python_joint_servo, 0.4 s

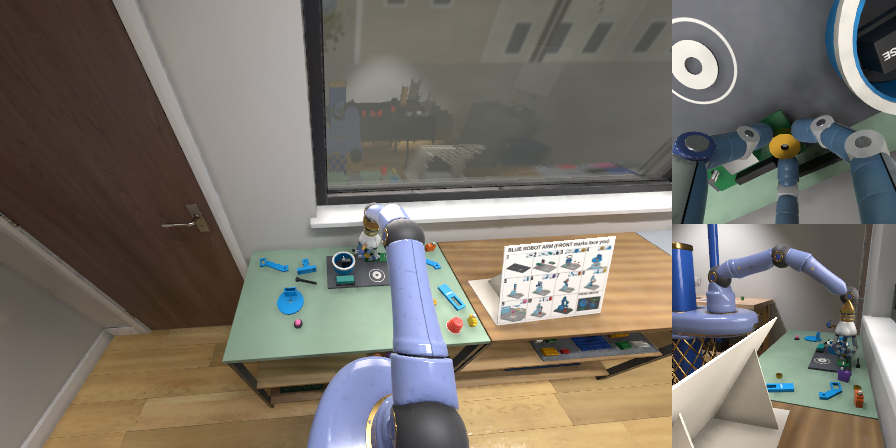R joints 8 68 8 57 -9 55 -28, 674 -48 843, 1 0 -100, 89 46 1, 23, tips 0 -19 145, 18 5 145, -15 13 146. Torso joints 591. Base. Camera 24 144 1623, 75 -6 -66, -8 -100 0
arm.servo_j([0.144, 1.181, 0.137, 0.992, -0.149, 0.965, -0.489])
arm.gripper.move(0.023)
arm.move_thumb(0.000, -0.019, 0.145)
arm.move_index(0.018, 0.005, 0.145)
arm.move_middle(-0.015, 0.013, 0.146)
torso.move(0.591)
base.move(0.000, 0.000, 0.000)

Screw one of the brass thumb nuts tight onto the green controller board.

arm.servo_j([0.144, 1.183, 0.137, 0.991, -0.150, 0.965, -0.491])
arm.gripper.move(0.007)
arm.move_thumb(0.000, -0.018, 0.145)
arm.move_index(0.016, 0.003, 0.143)
arm.move_middle(-0.013, 0.012, 0.144)
